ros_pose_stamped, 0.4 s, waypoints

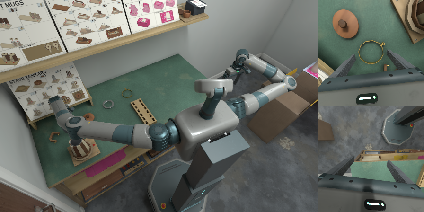R 336 -447 296, 0 0 -100, 0 100 0, 128. L 612 708 41, 0 0 -100, -94 33 0, 124. Base. Camera -314 458 1226, 55 -29 -78, -41 -91 6
right_pose: {position: {x: 0.3362, y: -0.4471, z: 0.2964}, orientation: {x: 0.000, y: -1.000, z: 0.000, w: 0.001}}
right_gripper: {position: 0.1280}
left_pose: {position: {x: 0.6118, y: 0.7085, z: 0.0408}, orientation: {x: 0.577, y: -0.817, z: 0.000, w: 0.001}}
left_gripper: {position: 0.1243}
base: {forward: 0.0000, left: 0.0000, turn_left: 0.000}

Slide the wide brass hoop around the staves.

right_pose: {position: {x: 0.3364, y: -0.4471, z: 0.2964}, orientation: {x: 0.000, y: -1.000, z: 0.000, w: 0.001}}
left_pose: {position: {x: 0.6115, y: 0.7080, z: 0.0127}, orientation: {x: 0.577, y: -0.817, z: -0.001, w: 0.001}}
base: {forward: 0.0001, left: 0.0000, turn_left: 0.000}
